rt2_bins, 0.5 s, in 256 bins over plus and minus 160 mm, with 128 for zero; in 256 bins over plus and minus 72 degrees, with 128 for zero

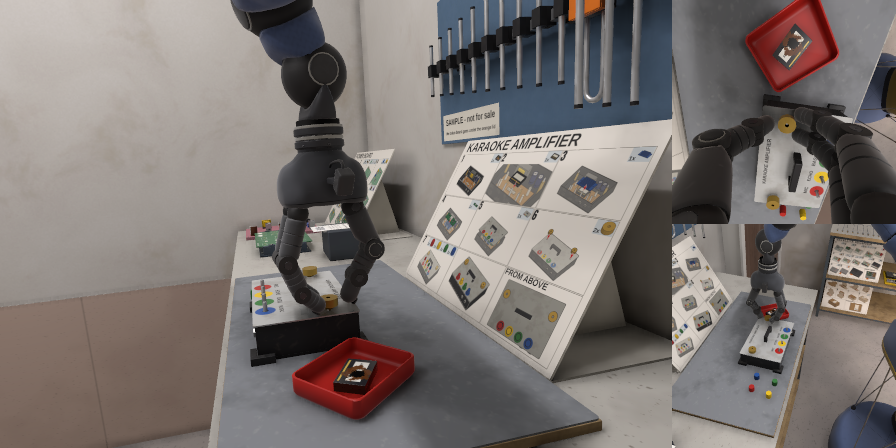R 638 -153 86, 0 0 -100, -98 19 0, 24, tips 0 -24 176, 15 23 178, -15 22 178. Base. Camera 419 -614 252, 45 88 -16, 88 -46 -7

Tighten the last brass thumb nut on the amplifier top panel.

0 127 130 128 128 128 220 216 128 128 128 128 128 128 128 128 128 128 128 128
